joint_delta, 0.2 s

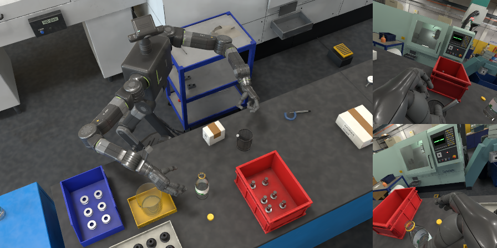R joints 93 105 -76 91 -73 46 -133, 412 -607 252, 61 54 -58, 67 -74 1, 96, tips 15 -8 124, 21 103 125, 4 102 125, -13 103 122, -28 102 104. L joints 79 17 -69 78 77 -33 61, 579 -130 209, -9 -84 -54, -96 21 -17, 23, tips 17 -20 106, 16 -74 107, 6 -43 74, -10 -40 66, -22 -39 59. Torso joints 383. Camera 752 -1236 1641, -24 53 -81, 93 36 -5

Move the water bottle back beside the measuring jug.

R500500500500500500500501t500500501i500500500m500500500r500500500l500500500 L499499501495505501492501t500500500i500500500m500500500r500500500l500500499
